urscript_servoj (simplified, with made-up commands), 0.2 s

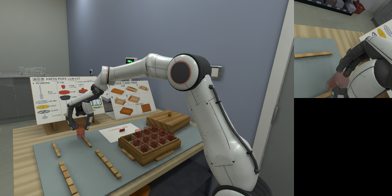R joints -5 25 77 13 59 -68, 737 163 949, 0 0 -100, 72 69 0, 36, tips 21 37 177, 34 94 179, 9 94 178, -14 57 89, -30 56 80. Torso joints 370. Base. Camera 4 405 1278, 71 -66 -23, -67 -74 6
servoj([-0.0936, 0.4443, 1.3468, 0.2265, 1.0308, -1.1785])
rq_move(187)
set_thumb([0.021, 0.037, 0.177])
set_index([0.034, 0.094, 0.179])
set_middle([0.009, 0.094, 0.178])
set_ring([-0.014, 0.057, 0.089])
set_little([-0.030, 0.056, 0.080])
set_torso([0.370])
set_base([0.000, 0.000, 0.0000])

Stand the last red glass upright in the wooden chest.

servoj([-0.0755, 0.3958, 1.3314, 0.1860, 1.1106, -1.1833])
rq_move(217)
set_thumb([0.022, 0.045, 0.175])
set_index([0.034, 0.089, 0.177])
set_middle([0.009, 0.092, 0.177])
set_ring([-0.014, 0.058, 0.085])
set_little([-0.029, 0.056, 0.077])
set_base([0.000, 0.000, 0.0001])
